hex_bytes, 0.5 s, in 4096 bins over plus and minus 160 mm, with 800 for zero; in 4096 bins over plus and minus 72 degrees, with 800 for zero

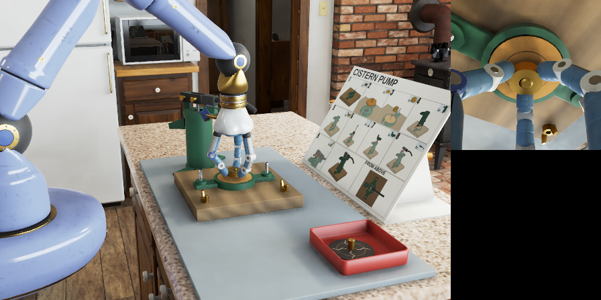R 14 393 1100, 0 100 1, 96 0 29, 26, tips 0 -21 146, 17 11 146, -19 10 146. Base. Camera 1377, 0 30 95, 100 2 0

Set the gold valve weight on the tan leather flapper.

80080683F800800800EBC8008008008008008008048147FA800800800
